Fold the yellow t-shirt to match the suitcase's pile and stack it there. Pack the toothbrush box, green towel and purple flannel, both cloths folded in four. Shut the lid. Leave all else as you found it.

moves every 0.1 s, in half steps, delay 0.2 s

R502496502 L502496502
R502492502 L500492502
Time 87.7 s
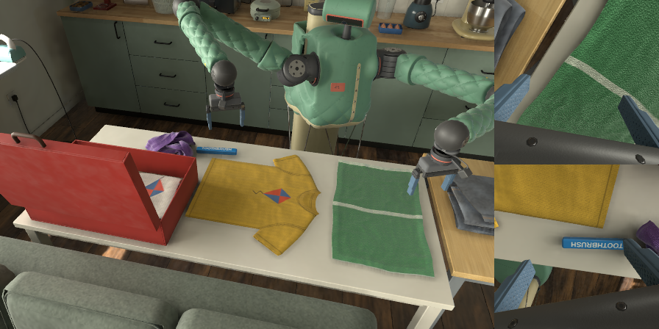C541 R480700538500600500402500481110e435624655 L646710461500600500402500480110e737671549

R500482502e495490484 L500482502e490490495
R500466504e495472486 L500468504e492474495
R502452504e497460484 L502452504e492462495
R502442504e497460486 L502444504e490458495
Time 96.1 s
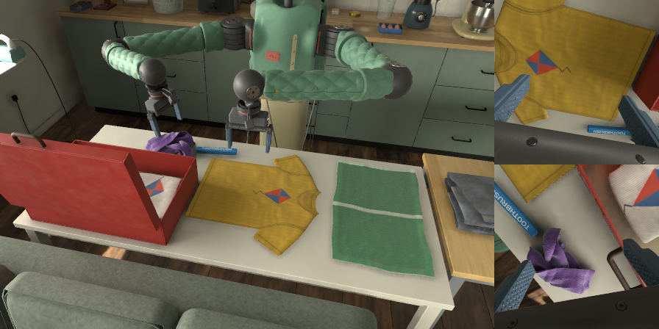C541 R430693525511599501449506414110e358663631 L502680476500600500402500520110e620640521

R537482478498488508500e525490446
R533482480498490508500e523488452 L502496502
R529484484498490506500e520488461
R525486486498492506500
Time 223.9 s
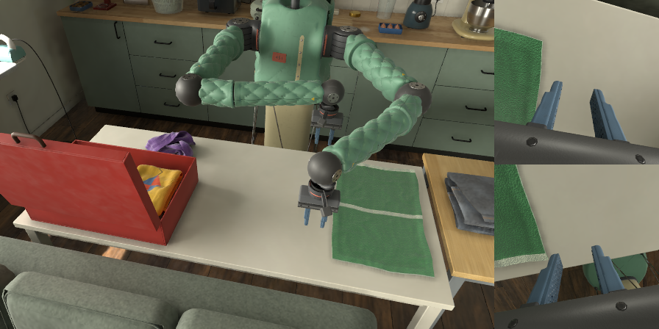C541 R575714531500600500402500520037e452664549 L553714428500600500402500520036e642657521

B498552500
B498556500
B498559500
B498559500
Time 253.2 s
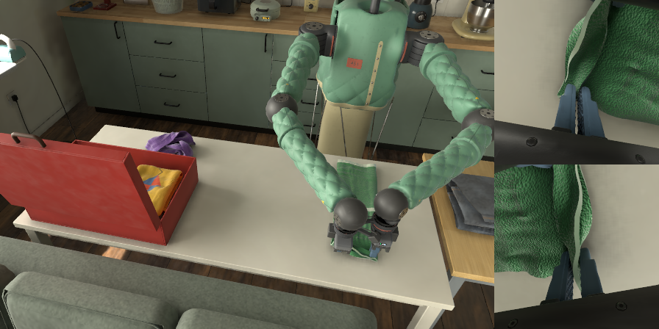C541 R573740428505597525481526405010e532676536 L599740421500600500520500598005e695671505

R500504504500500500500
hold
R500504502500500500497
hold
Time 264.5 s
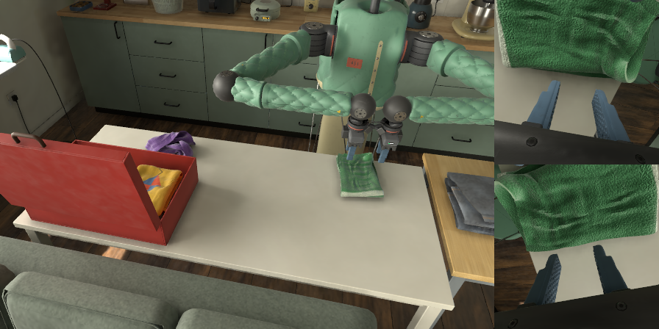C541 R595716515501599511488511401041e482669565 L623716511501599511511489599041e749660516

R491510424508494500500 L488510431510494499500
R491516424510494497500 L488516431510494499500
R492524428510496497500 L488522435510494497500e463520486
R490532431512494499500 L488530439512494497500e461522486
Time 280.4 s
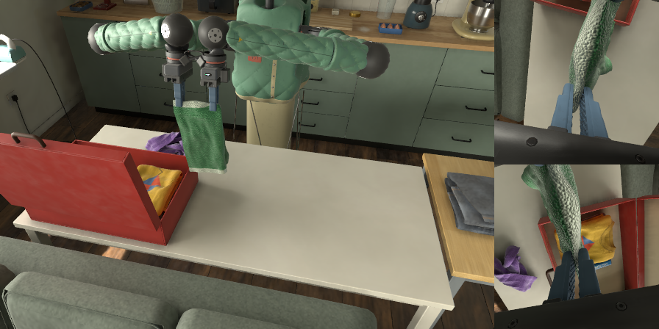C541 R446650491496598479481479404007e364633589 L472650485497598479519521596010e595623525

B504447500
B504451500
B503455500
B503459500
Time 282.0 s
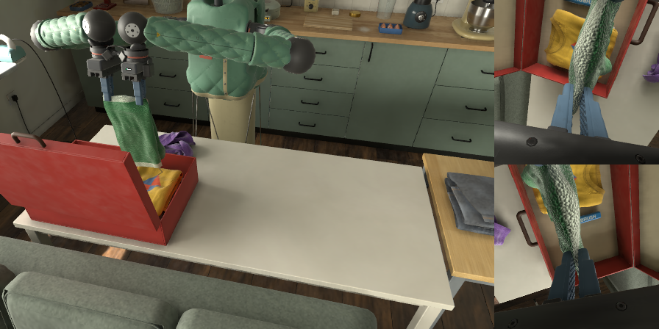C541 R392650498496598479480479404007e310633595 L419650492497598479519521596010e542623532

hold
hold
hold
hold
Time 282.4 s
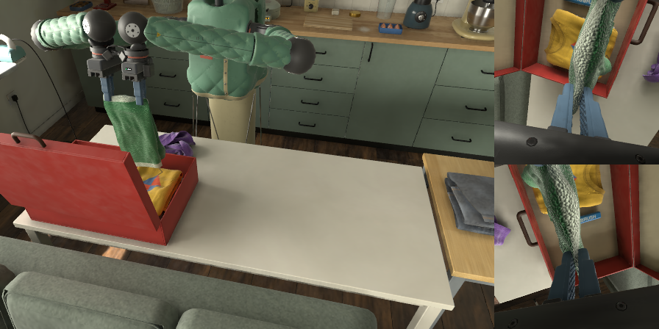C541 R392650498496598479480479404007e310633596 L419650492497598479519521596010e541623532

hold
hold
hold
hold
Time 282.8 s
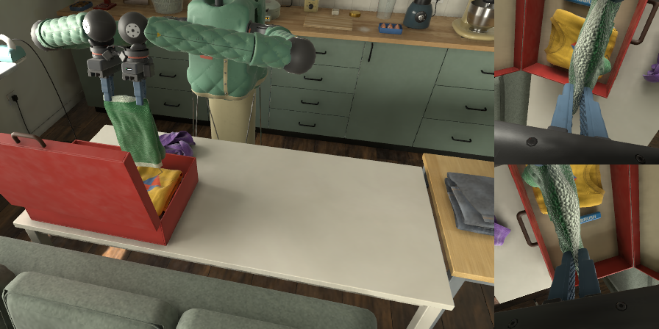C541 R392650498496598479480479404007e310633596 L419650492496598479519521596010e541623532

hold
hold
hold
hold
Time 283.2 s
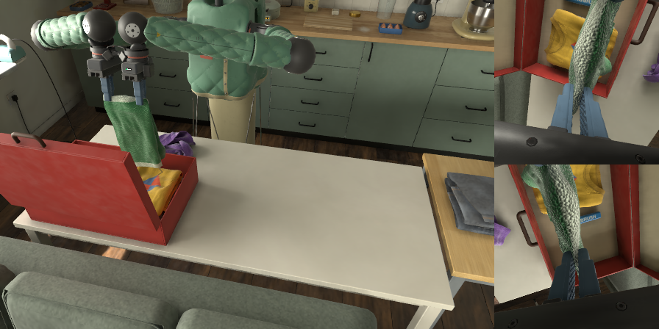C541 R392650498496598479480479404007e310633596 L419650492497598479519521596010e541623532

hold
B502497500
B506490500
B512480500
B517471500
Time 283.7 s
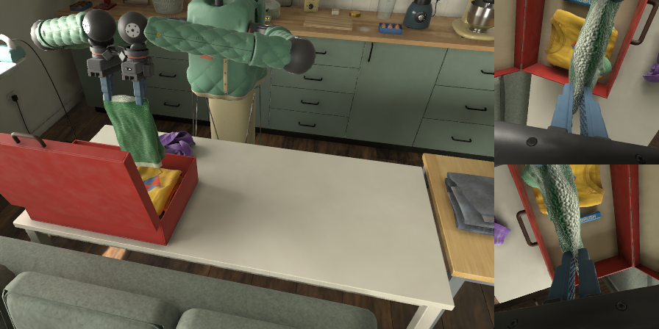C541 R392650498496598479480479404007e310633595 L418650492496598479519521596010e541623531

B521465500
B521466500
B518470500
B514477500
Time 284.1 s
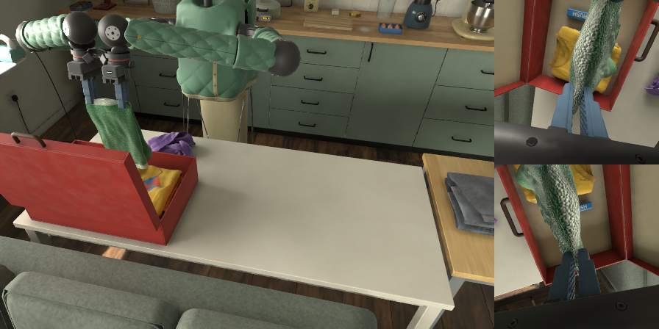C541 R377650492496598479480479404007e297633591 L404650487497598479519521596010e528624527

B507488500
hold
hold
hold
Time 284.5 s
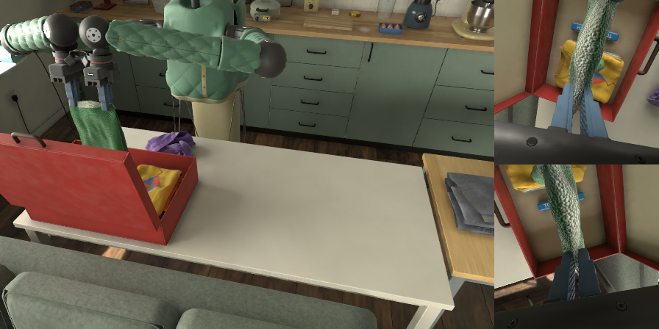C541 R369650490496598479480479404007e288632587 L396650484497598479519521596010e520623524

hold
R494502498 L494500498
hold
hold
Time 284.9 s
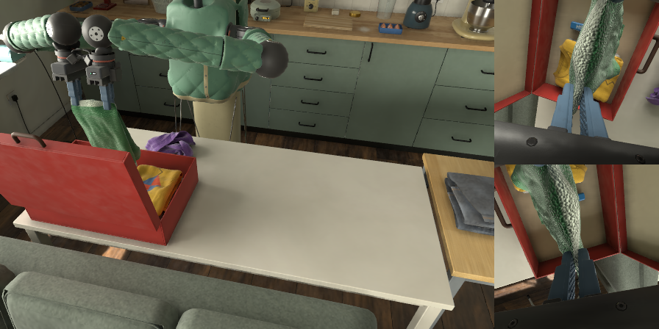C541 R370650490496598479480479404007e287633588 L396650484496598479519521596010e518623523

hold
L506496504
hold
hold
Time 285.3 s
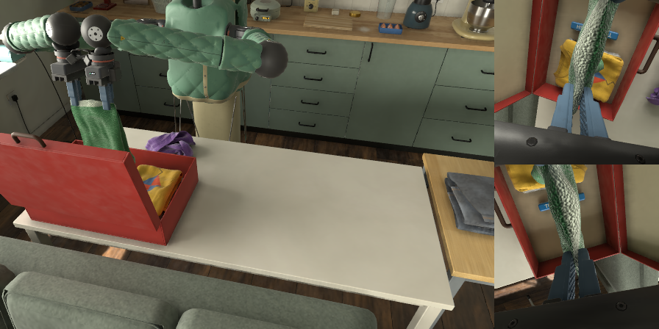C541 R370650490496598479480479404007e287633587 L397649484496598479519521596010e519623524

hold
hold
hold
hold
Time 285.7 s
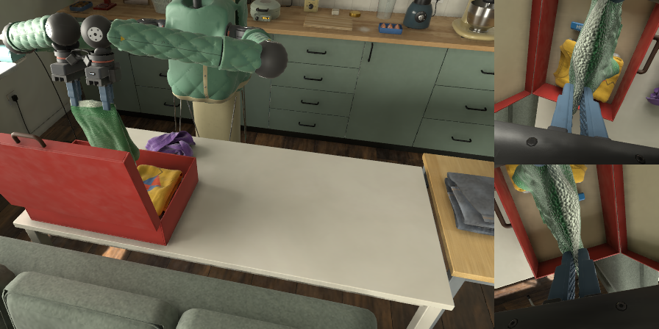C541 R370650490496598479480479404007e287633587 L396650484497598479519521596010e519623524

hold
hold
hold
hold
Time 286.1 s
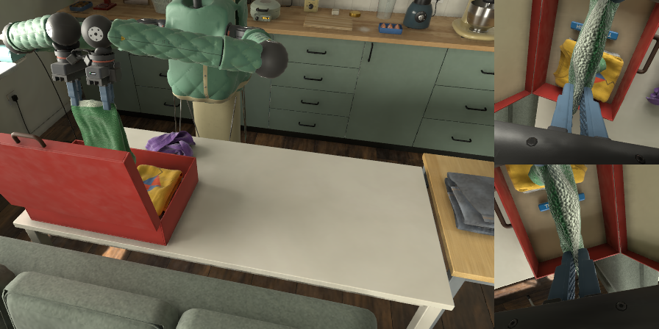C541 R370650490496598479480479404007e287633587 L396650484496598479519521596010e519623524

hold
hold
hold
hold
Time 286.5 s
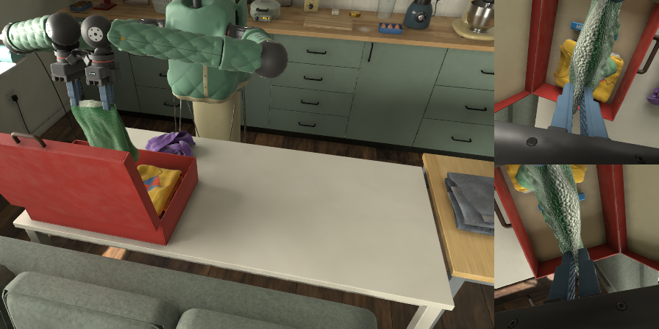C541 R370650490496598479480479404007e287633587 L396650484497598479519521596010e519623524

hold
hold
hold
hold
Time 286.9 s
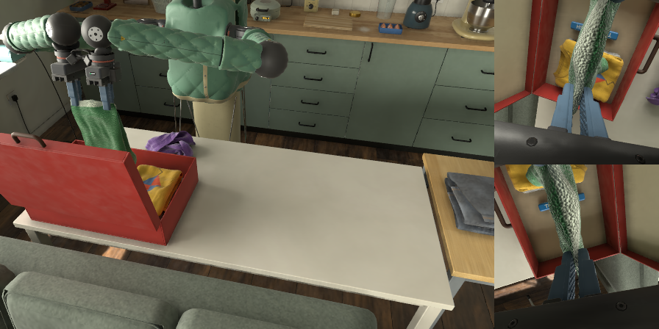C541 R370650490496598479480479404007e287633587 L396650484497598479519521596010e519623524

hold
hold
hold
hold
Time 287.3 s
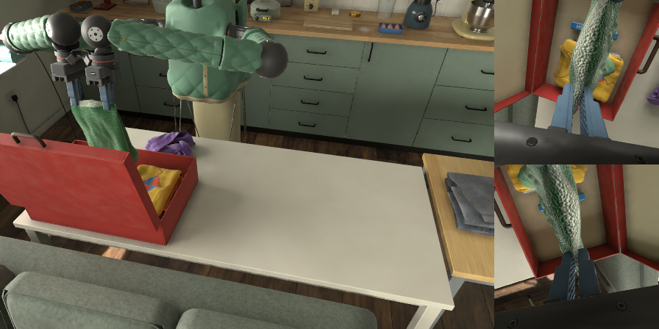C541 R370650490496598479480479404007e287633587 L396650484497598479519521596010e519623524

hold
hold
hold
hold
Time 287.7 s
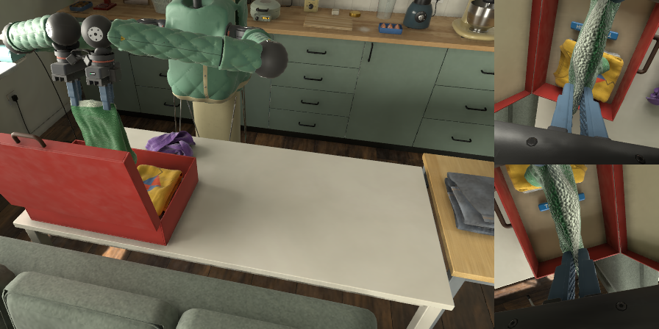C541 R370650490496598479480479404007e287633587 L396650484497598479519521596010e519623524

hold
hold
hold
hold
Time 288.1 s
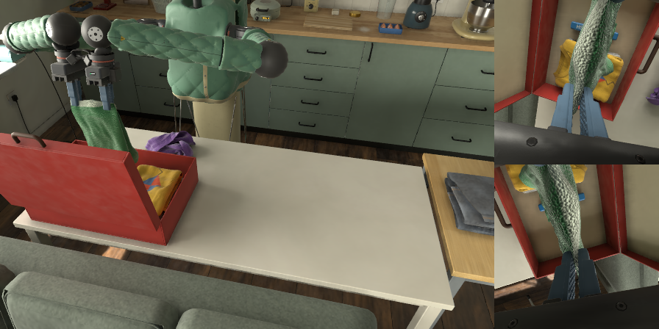C541 R370650490496598479480479404007e287633587 L396650484497598479519521596010e519623524

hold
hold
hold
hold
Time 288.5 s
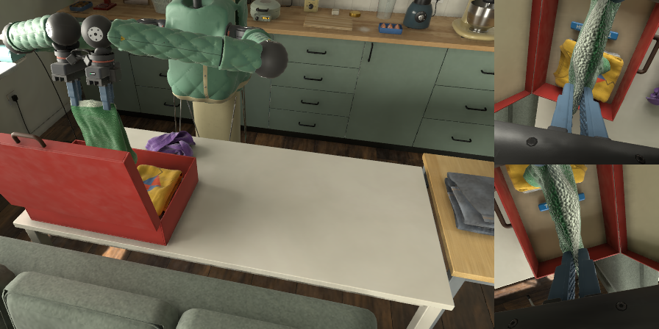C541 R370650490496598479480479404007e287633587 L396650484497598479519521596010e519623524

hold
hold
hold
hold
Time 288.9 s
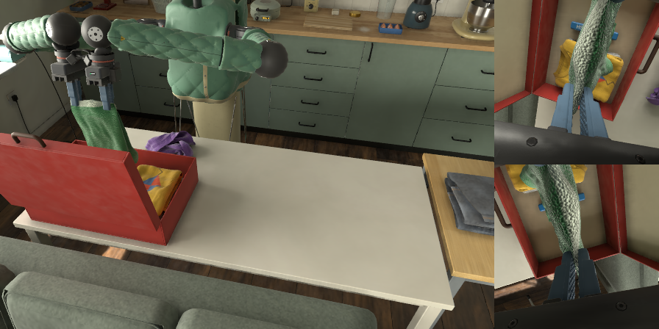C541 R370650490496598479480479404007e287633587 L396650484497598479519521596010e519623524

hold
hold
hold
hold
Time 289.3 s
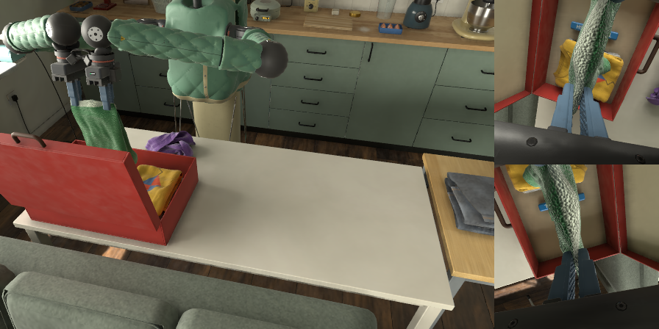C541 R370650490496598479480479404007e287633587 L396650484497598479519521596010e519623524

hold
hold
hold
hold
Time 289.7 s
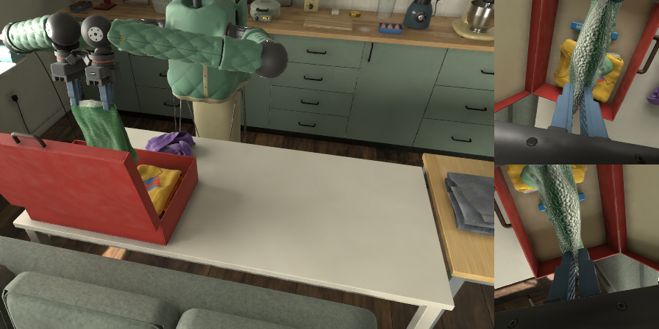C541 R370650490496598479480479404007e287633587 L396650484497598479519521596010e519623524

R496496504 L498496504
R490496507 L490496507
R483496509500500500500 L483498511
R475498512502498500500 L477498513502498500500
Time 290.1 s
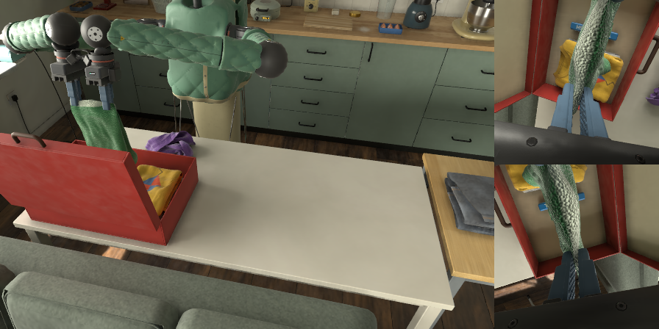C541 R369650490496598479480479404007e287633588 L396650484496598479519521596010e518623523

R471500514 L471498516
R467500514502498500500 L467500518502498500500
R465500516 L465502518502498500500
R467502516502498500500 L465502518502498500500
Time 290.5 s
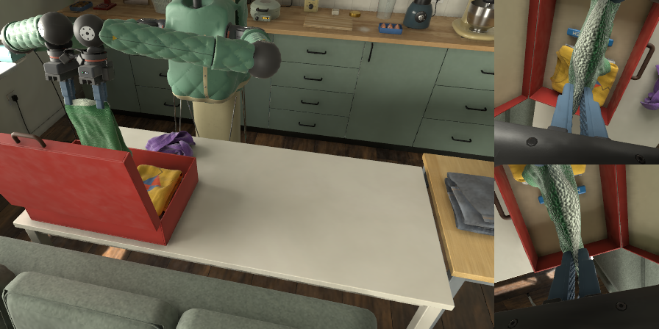C541 R363650492497598480481480404007e284634591 L390650487497598480518520596010e513623523

R465504516 L467504520502498500500e456506497
R465506516502498500500 L467506520502498500500e458506499
R467508518504498500500e485510517 L467506520502498500500e456508499
R467510518 L467508520504498500500e456516497
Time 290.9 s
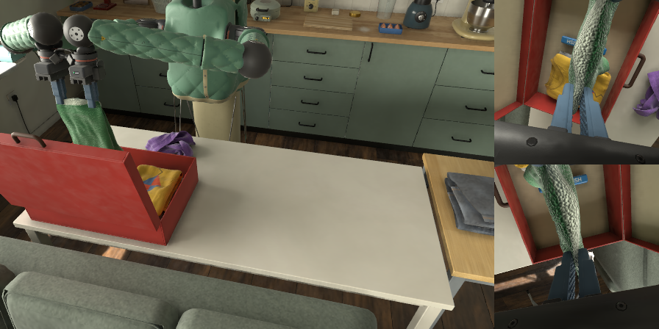C541 R355652495497598482483482403007e279636596 L382652490498598482517518597010e506623523

R469508518502498502500 L467510520e456514497
R467512518502498500500 L469514520502498500500e458512499
R471514516504498500500 L471514520504498500500
R469516518504498500500 L471514522504498500500
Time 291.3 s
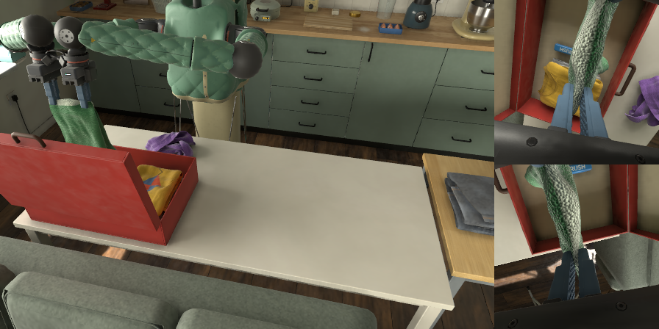C541 R348654499498599484484484403007e275637601 L374654494498599484516516597010e499624523

R473518518506496500500 L473518522504498500500
R475520518506496500500 L475520522506496500500
R479524517506496500500 L479524519508496500500
R481528517506498500500 L481528519
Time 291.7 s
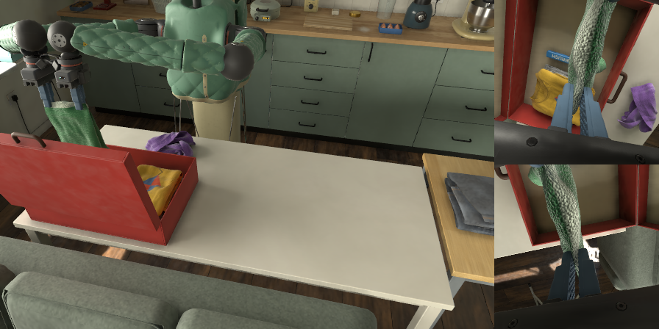C541 R341659502499599487486487402007e271640606 L368659498499599487514513598010e493625523

R485530515506498500500 L485532519506498500500
R487530515506498500500 L487532517506498500500
R491534513506496500500 L491534513508496500500
R495538508506496500500 L495536510506496500500e484528497
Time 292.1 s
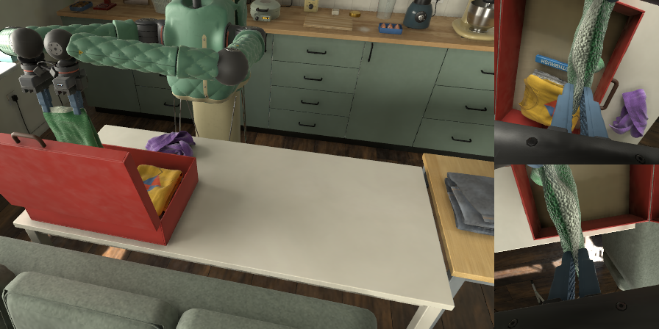C541 R336665505499600491487491401007e269644609 L363665502500600491512508599010e488629522

R498536502508498500500 L500536504506498500500
R502534500508500500500e505514488 L502536500508500500500
R502536496508500500500 L502538496508500500500
R499536490506500500500 L502536492506500500500
